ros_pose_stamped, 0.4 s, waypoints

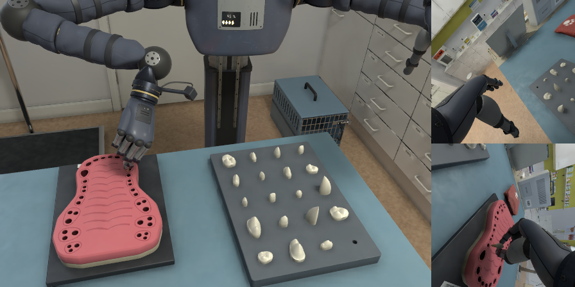R 464 -287 101, 7 -50 -86, 99 14 0, 2, tips 15 34 125, 16 59 125, 6 44 67, -10 42 60, -22 41 55. L 546 274 325, 0 0 -100, -100 0 0, 96, tips 15 12 123, 21 -106 124, 4 -106 125, -13 -107 122, -28 -104 102. Base. Camera 1133 -159 682, -77 8 -63, 8 100 2
right_pose: {position: {x: 0.4643, y: -0.2870, z: 0.1007}, orientation: {x: 0.631, y: 0.730, z: -0.172, w: 0.197}}
right_gripper: {position: 0.0022}
right_thumb: {thumb_x: 0.0153, thumb_y: 0.0344, thumb_z: 0.1249}
right_index: {index_x: 0.0157, index_y: 0.0591, index_z: 0.1254}
right_middle: {middle_x: 0.0064, middle_y: 0.0442, middle_z: 0.0671}
right_ring: {ring_x: -0.0100, ring_y: 0.0420, ring_z: 0.0601}
right_little: {little_x: -0.0218, little_y: 0.0407, little_z: 0.0548}
left_pose: {position: {x: 0.5456, y: 0.2735, z: 0.3246}, orientation: {x: 0.707, y: -0.707, z: 0.000, w: 0.000}}
left_gripper: {position: 0.0960}
left_thumb: {thumb_x: 0.0151, thumb_y: 0.0120, thumb_z: 0.1231}
left_index: {index_x: 0.0211, index_y: -0.1056, index_z: 0.1242}
left_middle: {middle_x: 0.0040, middle_y: -0.1062, middle_z: 0.1253}
left_ring: {ring_x: -0.0125, ring_y: -0.1069, ring_z: 0.1215}
left_little: {little_x: -0.0281, little_y: -0.1044, little_z: 0.1022}
base: {forward: 0.0000, left: 0.0000, turn_left: 0.000}

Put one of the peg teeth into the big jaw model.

right_pose: {position: {x: 0.4645, y: -0.2870, z: 0.0879}, orientation: {x: 0.632, y: 0.731, z: -0.169, w: 0.195}}
right_gripper: {position: 0.0000}
right_thumb: {thumb_x: 0.0162, thumb_y: 0.0401, thumb_z: 0.1236}
right_index: {index_x: 0.0162, index_y: 0.0540, index_z: 0.1239}
right_middle: {middle_x: 0.0063, middle_y: 0.0442, middle_z: 0.0673}
right_ring: {ring_x: -0.0100, ring_y: 0.0420, ring_z: 0.0595}
right_little: {little_x: -0.0215, little_y: 0.0408, little_z: 0.0549}
left_pose: {position: {x: 0.5459, y: 0.2737, z: 0.3244}, orientation: {x: 0.707, y: -0.707, z: 0.000, w: 0.000}}
base: {forward: 0.0001, left: 0.0000, turn_left: 0.000}
